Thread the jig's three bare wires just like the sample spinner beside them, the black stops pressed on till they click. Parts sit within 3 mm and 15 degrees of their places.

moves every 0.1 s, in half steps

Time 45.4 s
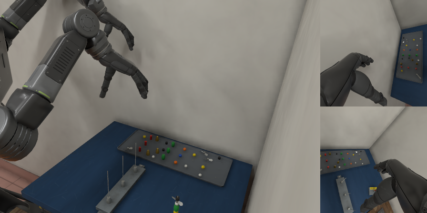C527 R479583424500600500597500525096t515488623i521606624m504606625r487607622l472604602e424582365 L463571508500600500403500475096t515512623i521394624m504394625r487393622l472396602e384519559

R496498501 L496498501
Rm500498500
Ri498500500m500481499r500489501l500498501
R499496502i496500500m500456485r500458494l502476507
Ri495500500m502444462r502436467l506446496
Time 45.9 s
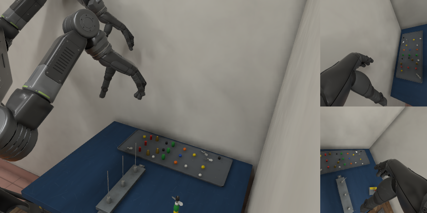C527 R479583424500600500597500525086t515488623i518605624m504574618r487579621l473590608e424582365 L463571508500600500403500475096t515512623i521394624m504394625r487393622l472396602e384518559

Rm502458456r503448447l507438468
Ri498500500m502481468r502475456l504461454
Rl502488462
Rm500499493l500500484
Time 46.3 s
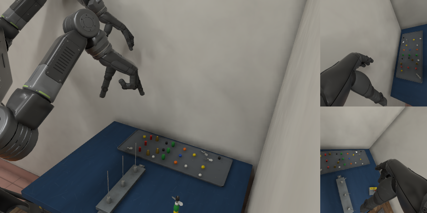C527 R479583424500600500597500525071t515488623i516605624m506543579r490539571l478539563e424582365 L463571508500600500403500475096t515512623i521394624m504394625r487393622l472396602e384518559

R496498501m500500495r500501495l501500495
Rr500500498 L487494491500496500500
Rr500500498 L469490472502488499500
Rr500500498l500501499 L445482447504480499500
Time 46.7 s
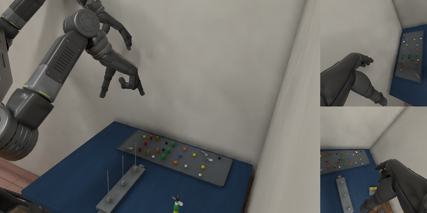C527 R479583425500600500597500525072t515488623i516605624m506544574r490539568l479538560e424582365 L460570505500600501405500470096t515512623i521394624m504394625r487393622l472396602e383517558

Rr500500498 L427478430506474498500
Rr500501499 L419474422506470498500e478452417
Rr500501499 L416474418506468500500e475454407
L416474420506468500500e487470412
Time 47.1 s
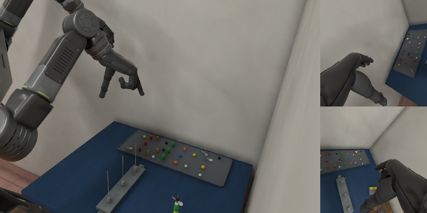C527 R479583424500600500597500525072t515488623i516605624m506544574r490540566l479539560e424582365 L445565489500600505412503452096t515512623i521394624m504394625r487393622l472396602e379508543

L416474420506468500500e496482416
L418476420504468501500e505494417
L420476419504470501500e516504418
L429478429504474501500e516510427
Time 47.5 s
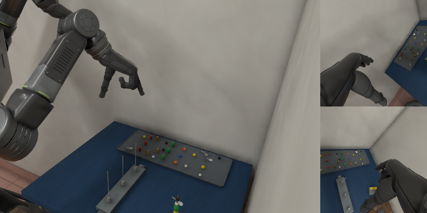C527 R479583424500600500597500525072t515488623i516605624m506544574r490540566l479539560e424582365 L431561475500600508423505436096t515512623i521394624m504394625r487393622l472396602e379506528

L439480443504478501500e505506432
L460486464502484501500
L478494483
hold
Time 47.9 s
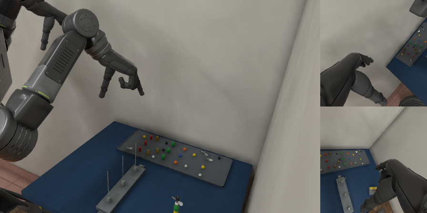C527 R478583424500600500597500525072t515488623i516605624m506544574r490540566l479539560e424582365 L422559466498599510431506428096t515512623i521394624m504394625r487393622l472396602e379507518

hold
L501498504
hold
R498496501 L498496501
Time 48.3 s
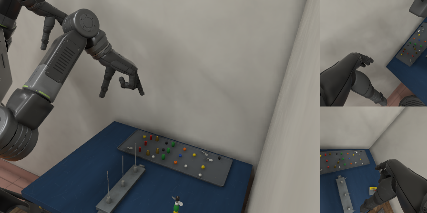C527 R479583424500600500597500525072t515488623i516605624m506544574r490540566l479539560e424582365 L423559467498599510431506428096t515512623i521394624m504394625r487393622l472396602e379507518

Re505506503 Le496510495
Re508512506 Le494518495
R499496502e513518509 Le494528495
Re515518510 L499494502e494530495
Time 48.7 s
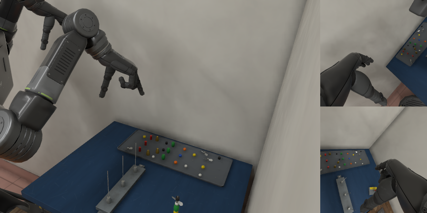C527 R479582424500600500597500525072t515488623i516605624m506544574r490540566l479539560e425584366 L422559466498599510431506428096t515512623i521394624m504394625r487393622l472396602e378510518

Re518522511 L499496502e496534495
Re519524513 Le496538493
Re519524515 Le496540493
Re521524515 Le498540492
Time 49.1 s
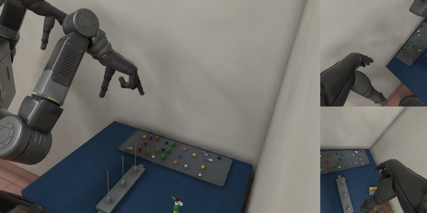C527 R479582424500600500597500525072t515488623i516605624m506544574r490540566l479539560e429588369 L422558466498599510430506428096t515512623i521394624m504394625r487393622l472396602e378517518

Re519522513 Le497536490
R499498502e516520512 L499500502e493532490
R497500503e513516509 Le488524489
Re510514507 Le488518489
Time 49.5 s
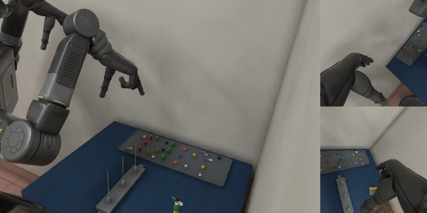C527 R479583424500600500597500525072t515488623i516605624m506544574r490540566l479539560e433592372 L423559467498599510431506428096t515512623i521394624m504394625r487393622l472396602e376523516

L499500502
hold
L499500502
hold
hold
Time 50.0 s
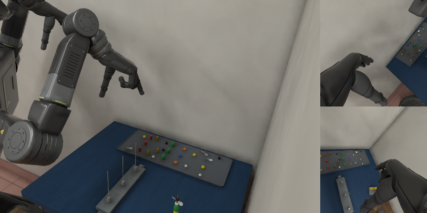C527 R478582424500600500597500525072t515488623i516605624m506544574r490540566l479539560e434593373 L423559467498599510431506428096t515512623i521394624m504394625r487393622l472396602e376524516

hold
B502503505
B508511519
B516523537
B522533553
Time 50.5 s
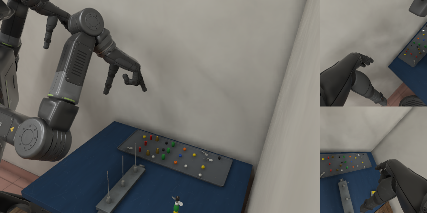C527 R482582434500600501596499530072t515488623i516605624m506544574r490540566l479539560e441593382 L424558473498599511434507425096t515512623i521394624m504394625r487393622l472396602e375524523

R508500519 B526539563
B527541567
B526539562
B522533552
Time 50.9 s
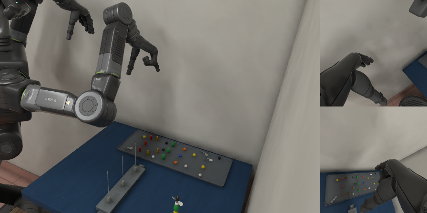C527 R493583482500600499588501547072t515488623i516605624m506544574r490540566l479539560e461593420 L429559511496600509449505414096t515512623i521394624m504394625r487393622l472396602e371524546

B515523537
R495498491 B507511518
L495498489502500499500
hold
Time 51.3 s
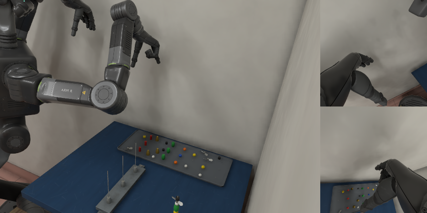C527 R494582499500600499585500553072t515488623i516605624m506544574r490540566l479539560e466593435 L427559523495600508455505411096t515512623i521394624m504394625r487393622l472396602e368524554

hold
hold
hold
hold
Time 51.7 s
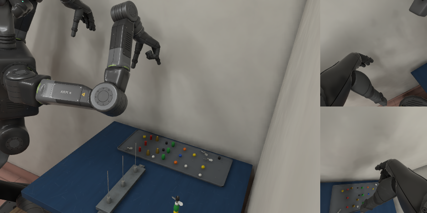C527 R494583497500600500585500552072t515488623i516605624m506544574r490540566l479539560e466593435 L428559521495599509455506411096t515512623i521394624m504394625r487393622l472396602e368524555

hold
L497498497
hold
hold
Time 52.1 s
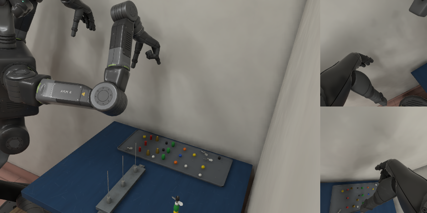C527 R494583498500600500585500553072t515488623i516605624m506544574r490540566l479539560e466593435 L428559521495599509455506411096t515512623i521394624m504394625r487393622l472396602e368524554

hold
Re493486483
Re485470465
Re480462454
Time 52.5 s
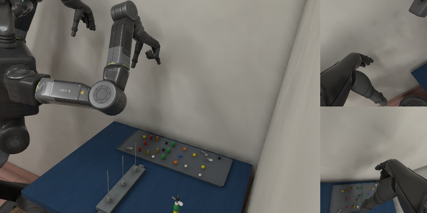C527 R494583498500600500585500553072t515488623i516605624m506544574r490540566l479539560e465590432 L428559522495599509455506411096t515512623i521394624m504394625r487393622l472396602e368523555

Re479460458
Re481462462
Re478462467 Le501500496
Re479466471
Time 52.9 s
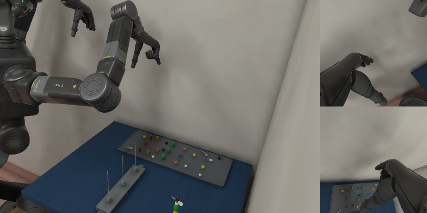C527 R494583498500600500585500553072t515488623i516605624m506544574r490540566l479539560e462583425 L428559521495599509455506411096t515512623i521394624m504394625r487393622l472396602e368524555

Re477462471
Re476460474
Re476462476
Re477466480
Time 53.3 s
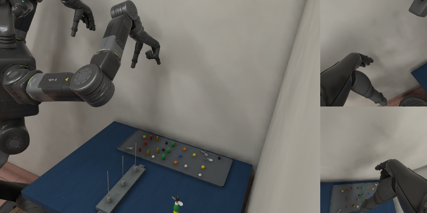C527 R494583498500600500585500553072t515488623i516605624m506544574r490540566l479539560e457575420 L428559521495599509455506411096t515512623i521394624m504394625r487393622l472396602e368524555

Re478468481
Re476466482
Re474464483
Re473462485
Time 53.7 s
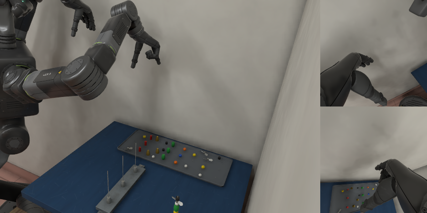C527 R494583498500600500585500553072t515488623i516605624m506544574r490540566l479539560e453568417 L428559521495599509455506411096t515512623i521394624m504394625r487393622l472396602e368524555

Re474462489
Re474464491
Re472462491
Re471462494
